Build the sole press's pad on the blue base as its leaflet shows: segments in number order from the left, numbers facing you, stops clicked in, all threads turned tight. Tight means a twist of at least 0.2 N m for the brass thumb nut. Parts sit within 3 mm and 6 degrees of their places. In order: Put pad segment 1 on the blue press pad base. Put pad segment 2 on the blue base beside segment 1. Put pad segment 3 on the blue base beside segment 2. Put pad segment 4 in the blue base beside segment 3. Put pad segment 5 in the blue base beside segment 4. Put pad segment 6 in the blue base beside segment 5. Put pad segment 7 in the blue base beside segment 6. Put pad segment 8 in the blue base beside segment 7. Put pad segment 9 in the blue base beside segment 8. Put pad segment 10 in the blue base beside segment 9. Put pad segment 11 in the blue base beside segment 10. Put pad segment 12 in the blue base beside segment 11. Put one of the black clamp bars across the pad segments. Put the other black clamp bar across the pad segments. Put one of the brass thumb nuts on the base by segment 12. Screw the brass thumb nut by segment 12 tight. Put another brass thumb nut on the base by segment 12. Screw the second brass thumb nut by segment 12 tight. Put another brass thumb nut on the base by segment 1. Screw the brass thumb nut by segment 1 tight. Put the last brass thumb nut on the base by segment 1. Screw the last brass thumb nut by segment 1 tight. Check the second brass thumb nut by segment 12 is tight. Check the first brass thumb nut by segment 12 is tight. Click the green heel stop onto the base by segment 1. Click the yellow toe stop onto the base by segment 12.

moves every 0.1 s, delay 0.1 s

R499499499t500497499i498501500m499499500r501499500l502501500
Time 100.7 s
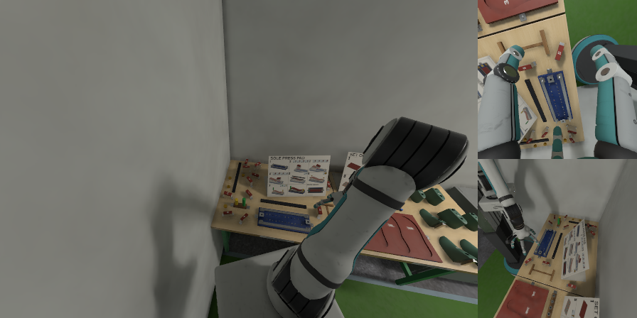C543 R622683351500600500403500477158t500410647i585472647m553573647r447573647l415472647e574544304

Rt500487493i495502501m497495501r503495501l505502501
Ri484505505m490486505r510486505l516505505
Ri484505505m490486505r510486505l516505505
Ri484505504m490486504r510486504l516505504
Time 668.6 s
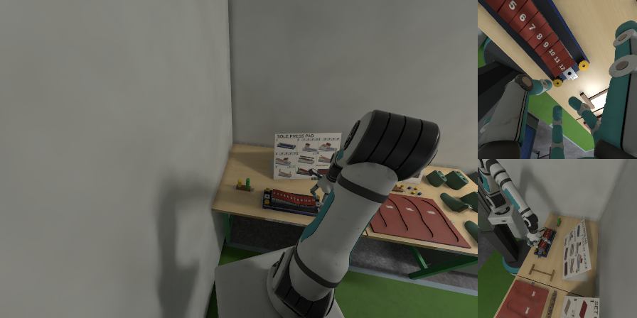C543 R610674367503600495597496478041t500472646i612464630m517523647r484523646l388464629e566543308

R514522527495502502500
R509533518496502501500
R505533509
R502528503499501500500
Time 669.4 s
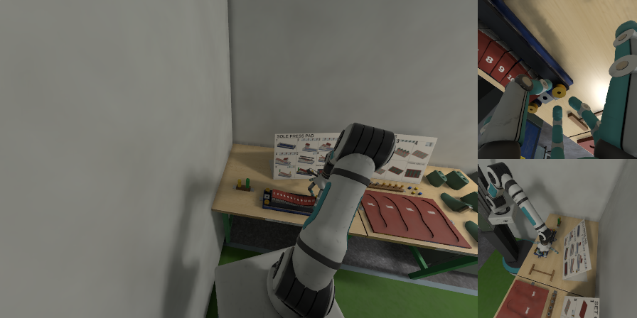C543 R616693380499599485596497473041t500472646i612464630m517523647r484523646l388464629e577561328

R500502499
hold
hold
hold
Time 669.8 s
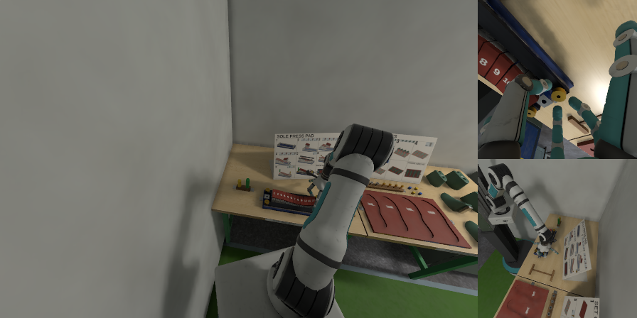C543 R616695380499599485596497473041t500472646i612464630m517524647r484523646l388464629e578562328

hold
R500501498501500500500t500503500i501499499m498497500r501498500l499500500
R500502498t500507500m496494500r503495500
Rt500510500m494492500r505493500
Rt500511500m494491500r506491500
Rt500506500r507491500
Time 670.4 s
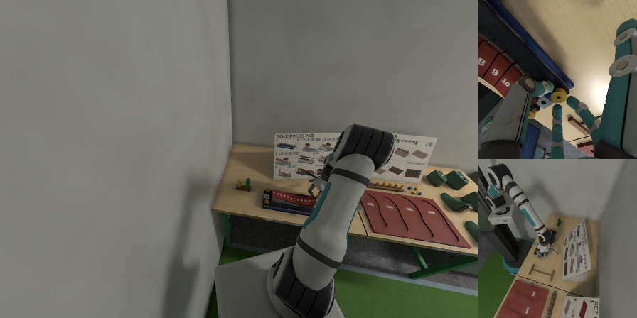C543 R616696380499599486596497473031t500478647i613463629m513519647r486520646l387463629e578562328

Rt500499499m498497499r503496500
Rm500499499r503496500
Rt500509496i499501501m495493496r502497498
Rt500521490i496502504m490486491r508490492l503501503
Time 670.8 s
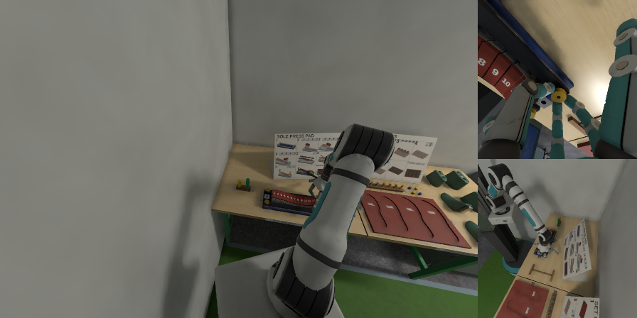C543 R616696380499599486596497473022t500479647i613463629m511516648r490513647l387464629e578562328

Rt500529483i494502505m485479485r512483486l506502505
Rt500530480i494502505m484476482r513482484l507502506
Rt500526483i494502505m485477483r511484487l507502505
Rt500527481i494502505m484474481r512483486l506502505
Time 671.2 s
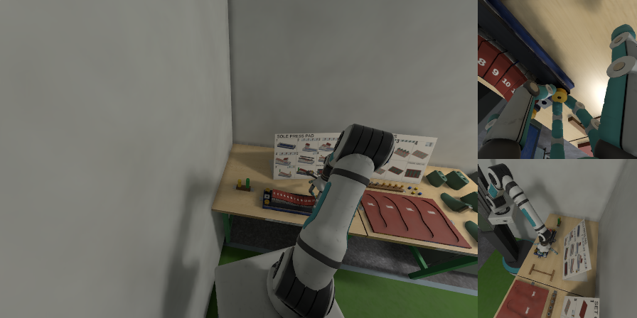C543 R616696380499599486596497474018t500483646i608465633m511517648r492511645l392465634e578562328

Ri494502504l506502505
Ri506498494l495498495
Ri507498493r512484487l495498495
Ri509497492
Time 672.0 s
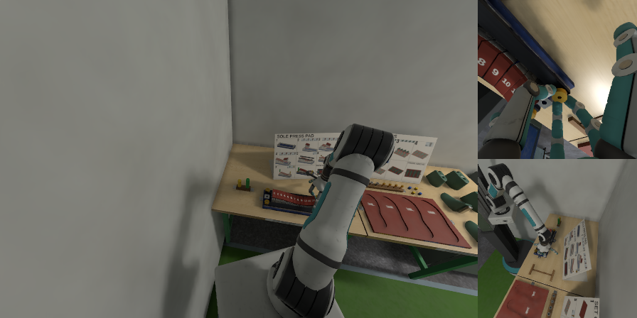C543 R616696380499599486596497474018t500483646i610464630m511517648r492511645l392465634e578561328

hold
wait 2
R500498500500507501500
R500498500500514501500
R501499500501516500500
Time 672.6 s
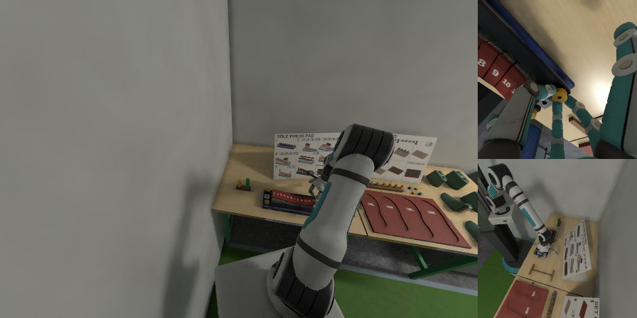C543 R616696380499599486595497470018t500483646i610464630m511517648r492511645l390464632e578562328

R501499501501516500500
R501498502500516500500
R501498502500517500500
R502498503501517500500
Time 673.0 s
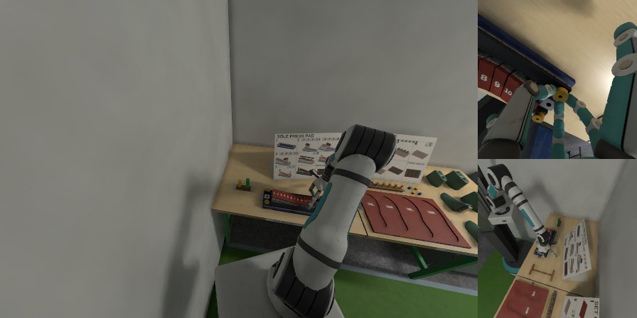C543 R616696380495599487586497449016t500483646i610464630m512516648r496511644l390464632e579562328

R502498503501516500500
R502498503501516500500
R502498502501515500500
R502498502501510500500
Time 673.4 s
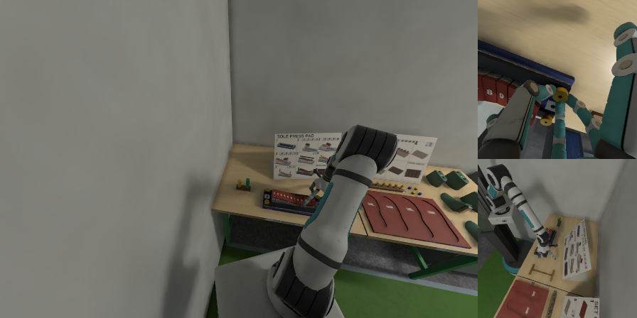C543 R615696380492599488571497430017t500483646i610464630m514515648r498513644l390464632e580562328

hold
hold
R502498502500507500500
R502498501500512500500
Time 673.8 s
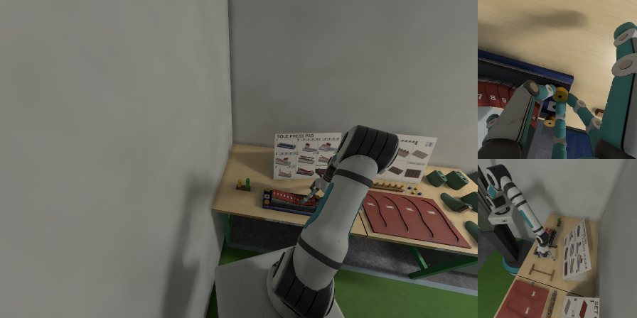C543 R615696380491599489565497424018t500483646i610464630m515514648r498513644l390464632e580562327

R502498501501514500500
R502499501501514500500
R502499502501509500500
Rl495499495
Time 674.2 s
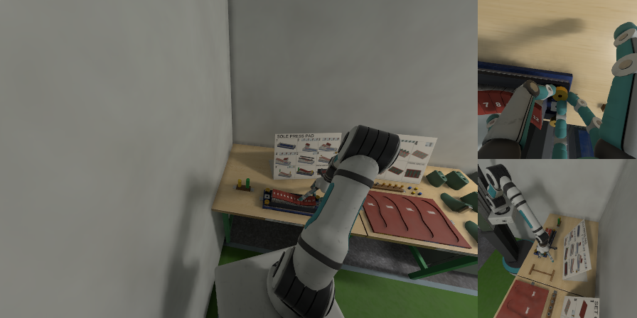C543 R615696380490599490551497414019t500483646i610464630m518513648r500513643l390464632e580562327

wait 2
Rt500496497m504506500r496506500l495498495
Rt500491498
Rt500491497m504506499l495498495
Rt500490498m506506501r495505500l496499496
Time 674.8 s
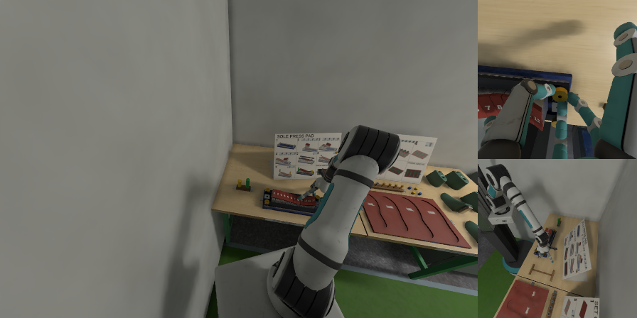C543 R615696380490599491549497413025t500480644i610464630m519515647r499517643l386463628e580562327

Rt500491501m501504500r493504499
Rt500495503m498504500r491503500
Rm496504500r489506503
Rt500501502m497503499r491504503
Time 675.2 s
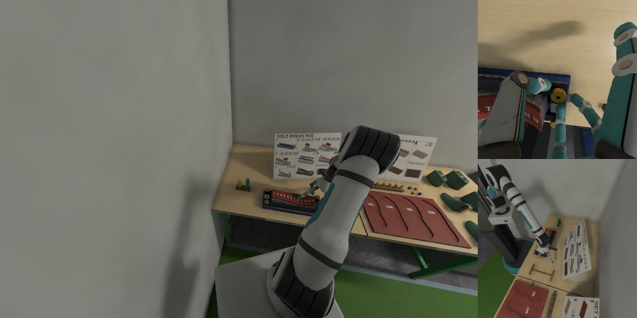C543 R616696380490599491548498412041t500469644i610464630m522521648r492521642l383462625e580562327

Rt500501501m498502499r494503503
hold
hold
R499489499
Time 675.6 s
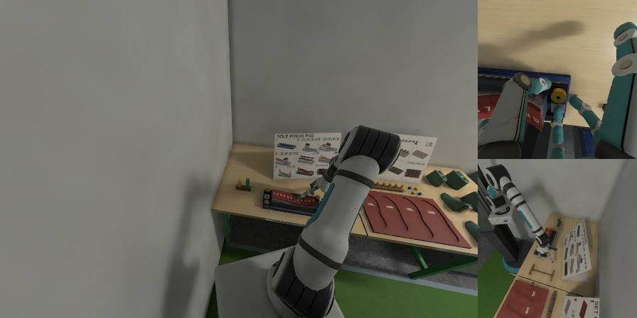C543 R616696380490599492548498412045t500469646i610464630m518524647r483525646l383462625e580562327

R499481499m500501500
R500485498
hold
hold
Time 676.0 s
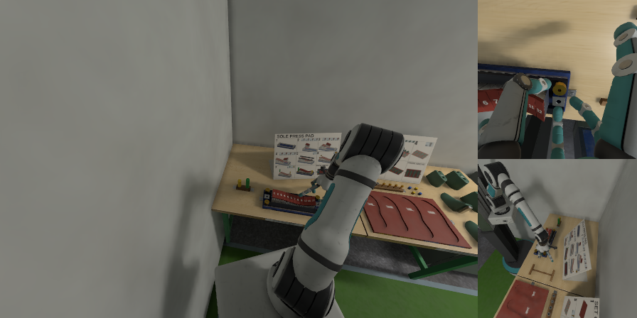C543 R616691380490599492548498412045t500469646i610464630m518524647r483525646l383462625e579559325

hold
Rt500502500m498498500r501498500
hold
hold
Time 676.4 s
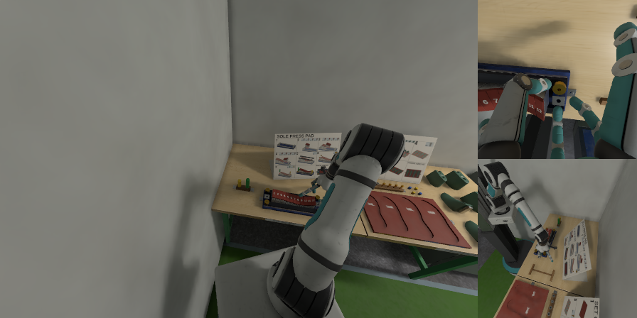C543 R616691380490599492548498412044t500470646i610464630m518524647r483525646l383462625e579559325

hold
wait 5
R497488500501497500500
R492477501501492501500
R480471503502486501500
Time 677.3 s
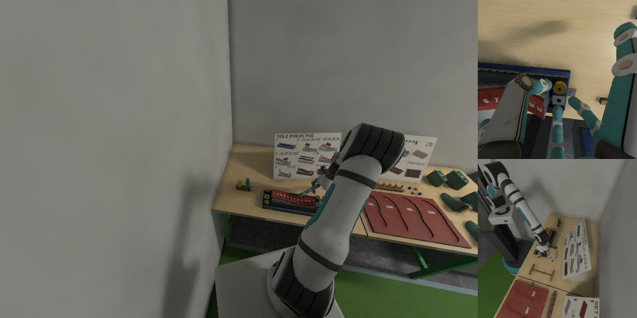C543 R615689380490599492550498413041t500471646i610464630m516523647r484524646l383462625e578558324

R468472505503481501500
R458477508503475500500
R451485510503471500500
R449491511504468501500
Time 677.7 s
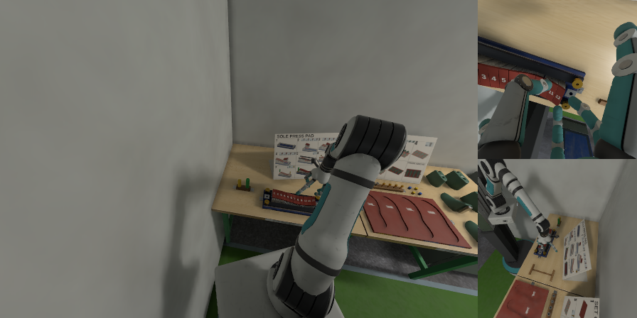C543 R603678383491599493573501431041t500471646i610464630m516523647r484524646l383462625e569550320

R450495510504467501500
R452498510504466501500
R452499510504466501500
R452499509503466501500
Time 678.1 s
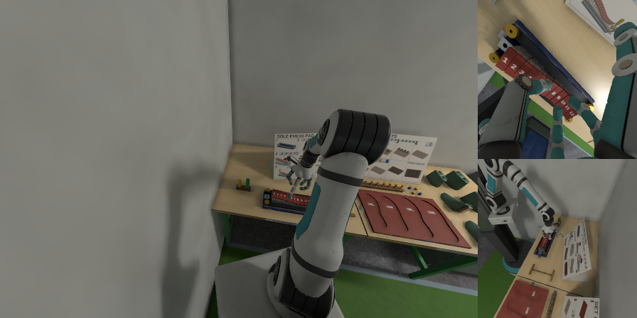C543 R581676388494600495597504476041t500471646i610464630m516523647r484524646l383462625e559547319

R453499510503465500500
R453499510503465500500
R452499510503466500500
R451499510503467500500
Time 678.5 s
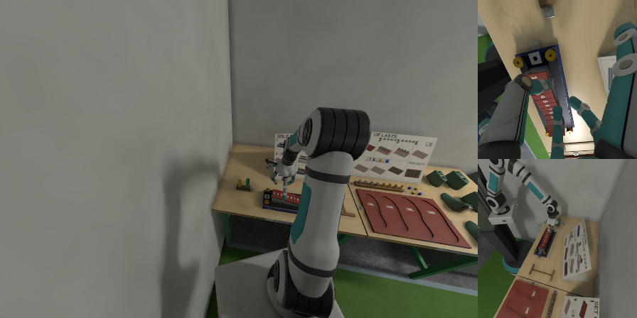C543 R560676393497600497596504529041t500471646i610464630m516523647r484524646l383462625e550546320

R450500510502467500500
R449500511502469500500
R449499511502471500500
R454498510501476500500
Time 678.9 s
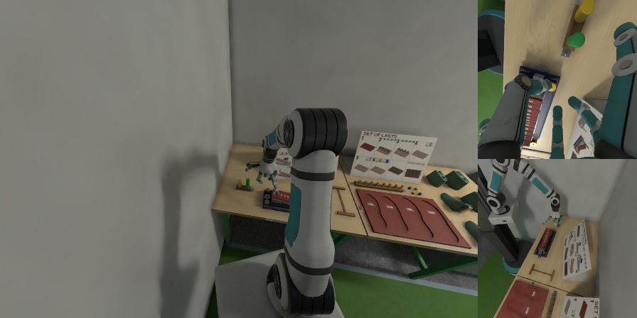C543 R537676398499600499570501572041t500471646i610464630m516523647r484524646l383462625e541547322

R461499508501482500500
R471499506501488500500
R480499504501493500500
R491499502
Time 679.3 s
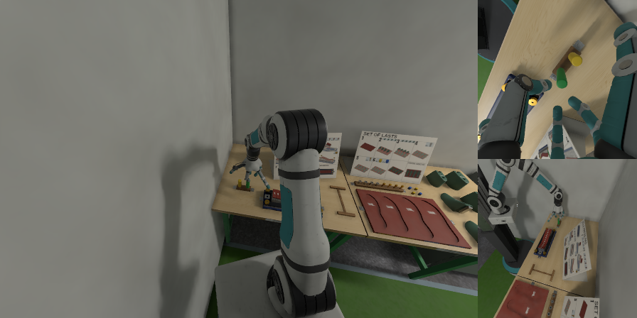C543 R520675402500600500546500589041t500471646i610464630m516523647r484524646l383462625e534549324

R498499500
R501499499500500501500
hold
hold
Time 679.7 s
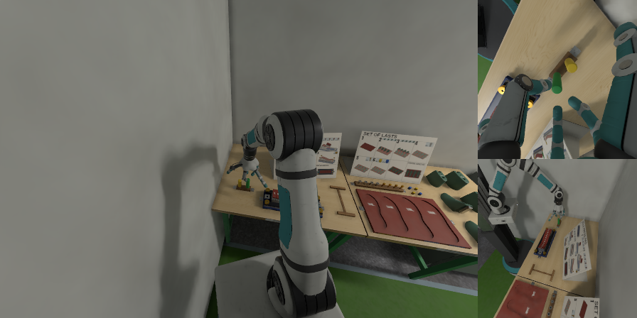C543 R517676403500600500543500590041t500471646i610464630m516523647r484524646l383462625e532549324

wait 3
R502499499
hold
R502499500
hold
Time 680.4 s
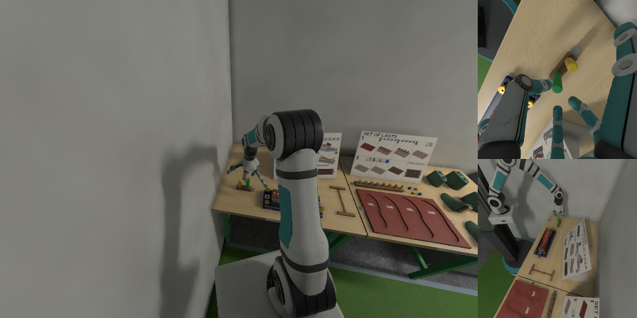C543 R517676403500600500543500590041t500471646i610464630m516523647r484524646l383462625e533549324

hold
R501510499
R502520499
R502520499
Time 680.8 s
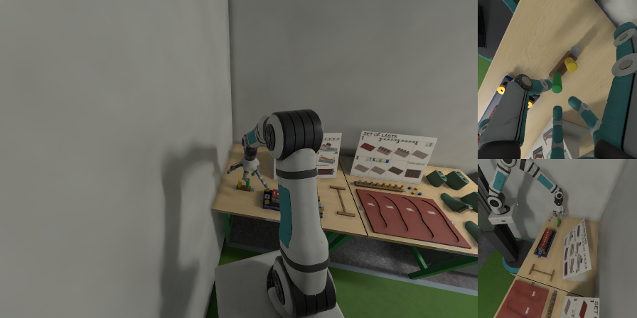C543 R517677403500600500543500590041t500471646i610464630m516523647r484524646l383462625e532550325

R501515499
R501508499
R501502499
R501499499500500500500
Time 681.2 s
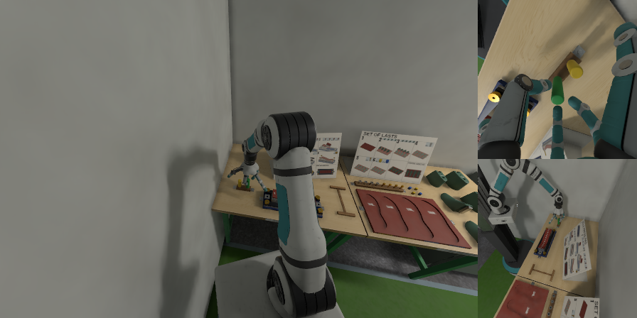C543 R518685403500600500543500590041t500471646i610464630m516523647r484524646l383462625e532553329

hold
Rt500501500i502499499m499499500r500499500l504501505
Rt500505500m497496500r502496500
Rt500508500m495493500r504493500
Rt500510500m494491500r506491500
Rt500511500m493490500r507491500
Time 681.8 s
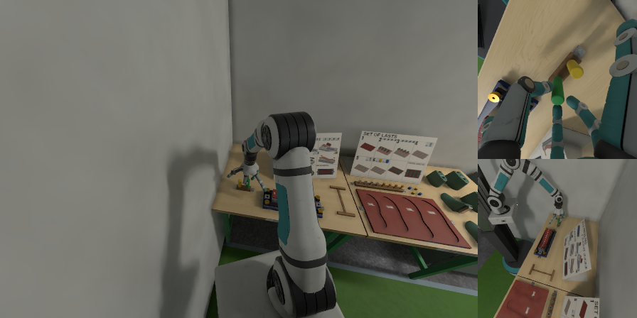C543 R518685403500600500543500590031t500477647i613463629m513519647r486519646l387463629e532553329

Rt500505500m497495500r506492500
Rt500499500m499499499r503496500
Rt500506497m496494497r502497498
Rt500517490i497501503m490487491r507491492l503501503
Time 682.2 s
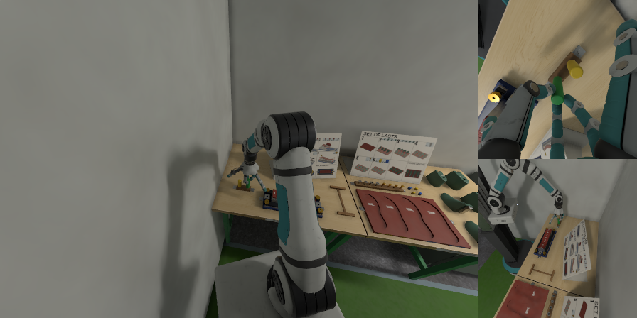C543 R518684403500600500543500590019t500481647i613463629m511514648r491513647l387463629e532553329

Rt500524486i494502505m487483488r510487489l506502505
Rt500522487i494502505m488483488
Rt500520488i494502505l506502505
Ri494502505m489482488r510486490l506502505
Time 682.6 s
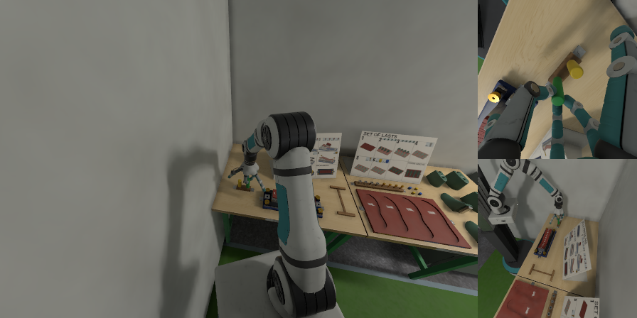C543 R518685403500600500543500590016t500484646i607465633m509514647r491513646l393465633e532553329

Ri494502504l506502505
Ri494502504l506502504
Ri494502504l506502504
Ri494502504l506502504
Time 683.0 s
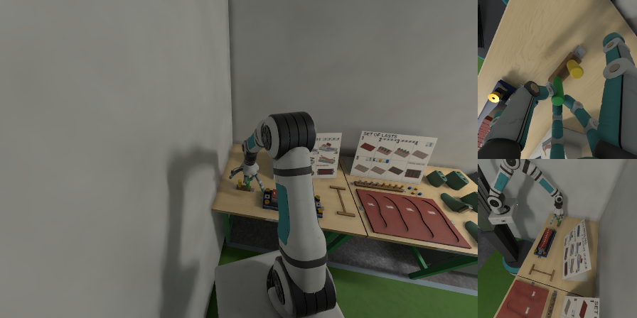C543 R518685403500600500543500590016t500484646i600467638m509514647r491513646l399467639e532553329

Ri493502504l507502504
Ri493502504l507502504
Ri493502503m490482488
Ri495502503l505502502
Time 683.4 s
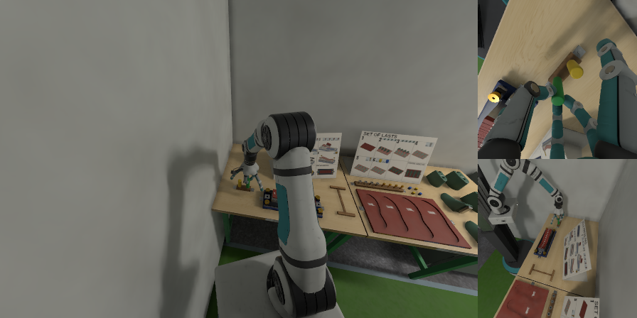C543 R518685403500600500543500590016t500484646i593469643m509514647r491513646l407470643e532553329

Ri509497494l492497494
Ri514496492m489482488l489497493
Ri513496492l486496491
Ri512496491l487496491
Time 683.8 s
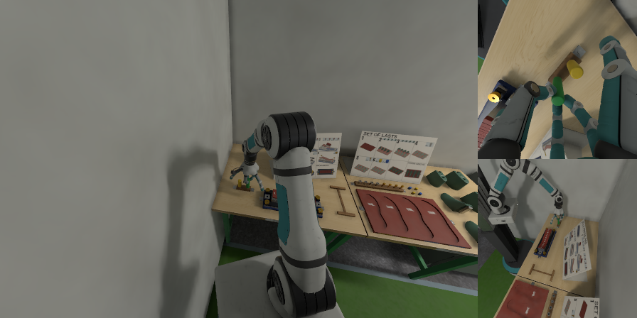C543 R518685403500600500543500590016t500484646i600467639m509514647r491513646l401468639e532553329

Ri509497493l489496491
Ri508498493
hold
hold
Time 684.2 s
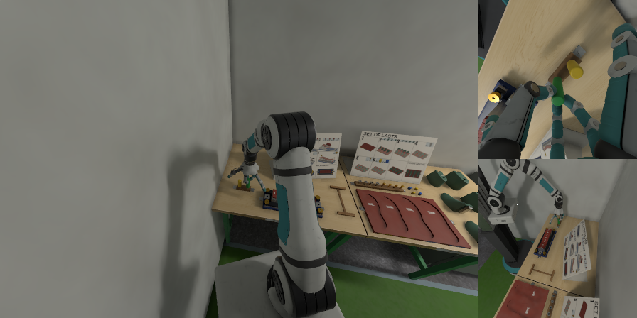C543 R518685403500600500543500590016t500484646i610464631m509514647r491513646l389464630e532553329

hold
hold
R501495499
R501490499
R501486499
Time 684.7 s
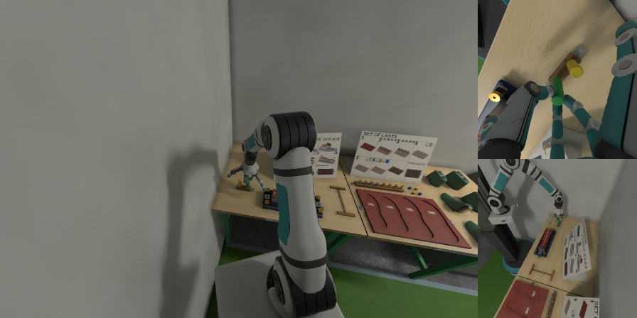C543 R518683403500600500543500590016t500484646i612464629m509514647r491513646l388463629e532552328

R501483499
R504479497500498500500
R509479494500495500500
R521483485500489500500
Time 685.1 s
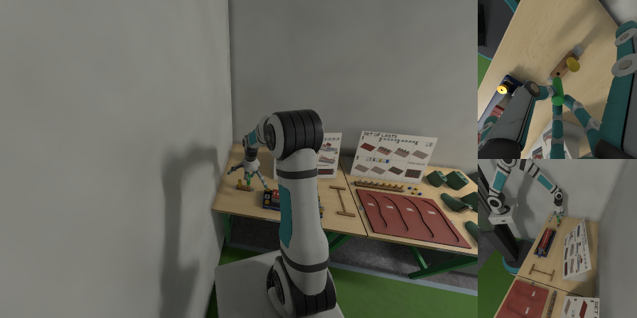C543 R519676402500600500541500591016t500484646i612464629m509514647r491513646l388463629e533549324

R532489478500483500500
R539494473500478500500
R541498471499476500500
R537499474499479499500
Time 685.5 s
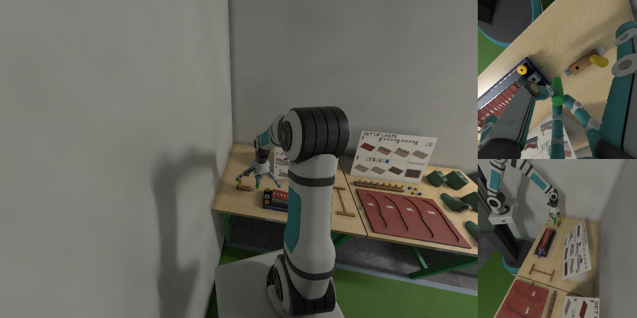C543 R533672392500600500514500599016t500484646i612464629m509514647r491513646l388463629e538543316

R531500478500483499500
R521502484500490500500
R513504491500496500500
R506503496
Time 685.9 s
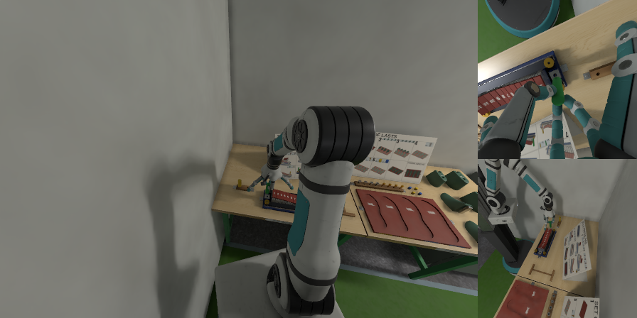C543 R544673384499600500493500600016t500484646i612464629m509514647r491512646l388463629e543540310

hold
R500499499500500499500
hold
hold
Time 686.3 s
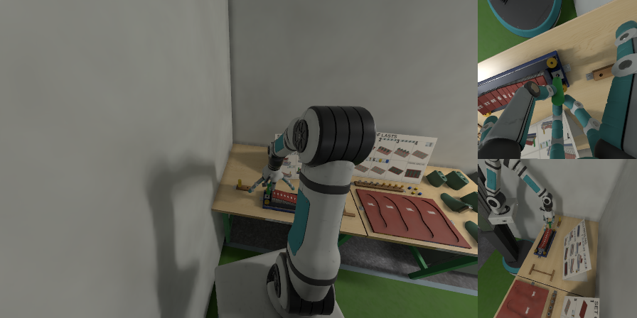C543 R545673384501600500492500600016t500484646i612464629m509514647r491512646l388463629e543540310

hold
R502502499500500502500
R503505500500500504500
R502506500
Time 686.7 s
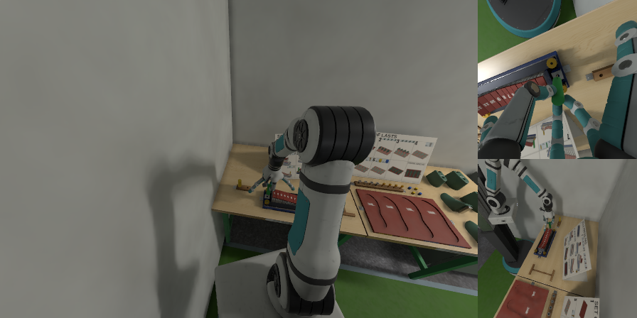C543 R545674384499600500493500600016t500484646i612464629m509514647r491512646l388463629e544540310

R501504499
hold
hold
hold
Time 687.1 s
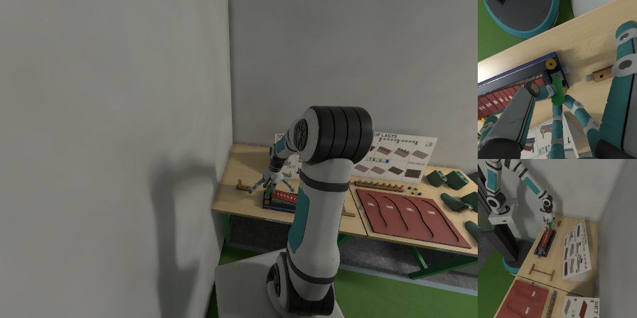C543 R545676384497600500493500600016t500484646i612464629m509514647r491513646l388463629e544541312

R501501499
R500503500
R500505499
R501505499
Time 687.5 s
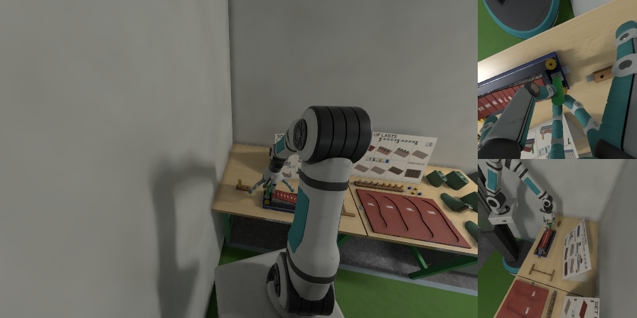C543 R545677384497600500493500600016t500484646i612464629m509514647r491513646l388463629e544541313

R501505499
R501504499
R500504499
R500505499
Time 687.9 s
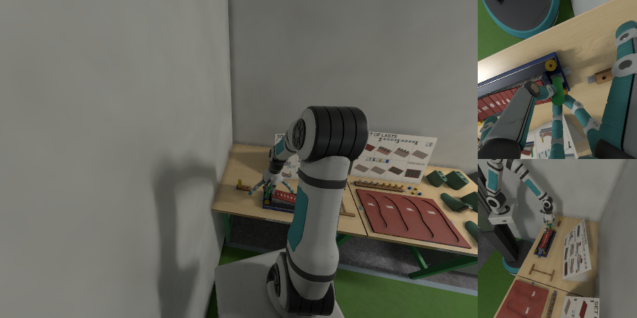C543 R545679384497600500493500600016t500484646i612464629m509514647r491512646l388463629e544542314

R500505499
R501505499
R501505499
R501505499
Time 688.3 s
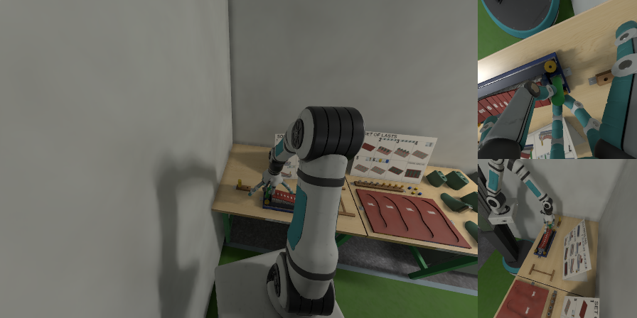C543 R545682384497600500492500600016t500484646i612464629m509514647r491512646l388463629e544543316

R500507499
R500509499
R501511499
R501500500
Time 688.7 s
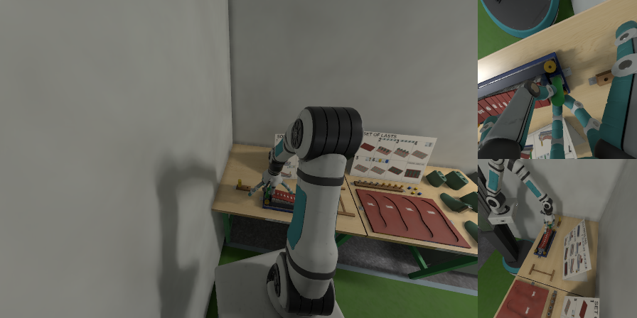C543 R545682385497600501492499600015t500484646i612464629m509513647r492512645l388463629e544543317

R501499499500500500500
hold
hold
hold
hold
